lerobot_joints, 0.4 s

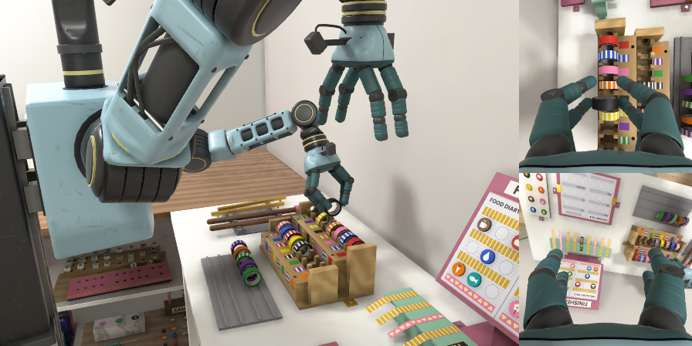R joints -11 133 36 104 -44 95 125, 392 -268 416, 0 0 -100, 0 100 0, 112, tips 19 -66 131, 19 66 131, -19 66 131, -19 -66 131. L joints 57 12 -43 72 68 -90 28, 558 -3 165, 1 -51 -86, -97 20 -13, 26, tips 19 22 130, 19 -20 130, -19 -27 131, -19 27 131. Torso joints 709. Base. Camera -15 -735 532, 44 85 -30, 88 -47 -3
{"right_j1.pos": -11.2, "right_j2.pos": 133.3, "right_j3.pos": 36.3, "right_j4.pos": 104.2, "right_j5.pos": -43.9, "right_j6.pos": 95.2, "right_j7.pos": 125.1, "right_grip.pos": 100, "right_thumb_x.pos": 18.6, "right_thumb_y.pos": -65.8, "right_thumb_z.pos": 131.2, "right_index_x.pos": 18.6, "right_index_y.pos": 65.7, "right_index_z.pos": 131.2, "right_middle_x.pos": -18.6, "right_middle_y.pos": 65.7, "right_middle_z.pos": 131.2, "right_ring_x.pos": -18.6, "right_ring_y.pos": -65.7, "right_ring_z.pos": 131.2, "left_j1.pos": 57.4, "left_j2.pos": 11.8, "left_j3.pos": -43.1, "left_j4.pos": 72.2, "left_j5.pos": 67.7, "left_j6.pos": -89.9, "left_j7.pos": 28.3, "left_grip.pos": 23, "left_thumb_x.pos": 18.7, "left_thumb_y.pos": 22.0, "left_thumb_z.pos": 130.5, "left_index_x.pos": 18.6, "left_index_y.pos": -19.7, "left_index_z.pos": 130.2, "left_middle_x.pos": -18.6, "left_middle_y.pos": -27.0, "left_middle_z.pos": 131.0, "left_ring_x.pos": -18.6, "left_ring_y.pos": 27.0, "left_ring_z.pos": 131.3, "t1.pos": 708.9, "forward.pos": 0.0, "left.pos": 0.0, "turn_left.pos": 0.0}

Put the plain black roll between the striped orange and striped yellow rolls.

{"right_j1.pos": -11.2, "right_j2.pos": 133.3, "right_j3.pos": 36.3, "right_j4.pos": 104.2, "right_j5.pos": -43.9, "right_j6.pos": 95.2, "right_j7.pos": 125.1, "right_grip.pos": 100, "right_thumb_x.pos": 18.6, "right_thumb_y.pos": -65.8, "right_thumb_z.pos": 131.2, "right_index_x.pos": 18.6, "right_index_y.pos": 65.7, "right_index_z.pos": 131.2, "right_middle_x.pos": -18.6, "right_middle_y.pos": 65.7, "right_middle_z.pos": 131.2, "right_ring_x.pos": -18.6, "right_ring_y.pos": -65.7, "right_ring_z.pos": 131.2, "left_j1.pos": 53.8, "left_j2.pos": 12.2, "left_j3.pos": -44.1, "left_j4.pos": 71.0, "left_j5.pos": 66.0, "left_j6.pos": -85.7, "left_j7.pos": 25.7, "left_grip.pos": 22, "left_thumb_x.pos": 18.7, "left_thumb_y.pos": 21.8, "left_thumb_z.pos": 130.7, "left_index_x.pos": 18.6, "left_index_y.pos": -18.9, "left_index_z.pos": 130.1, "left_middle_x.pos": -18.6, "left_middle_y.pos": -21.7, "left_middle_z.pos": 130.1, "left_ring_x.pos": -18.6, "left_ring_y.pos": 20.8, "left_ring_z.pos": 130.3, "t1.pos": 708.9, "forward.pos": 0.0, "left.pos": 0.0, "turn_left.pos": 0.0}
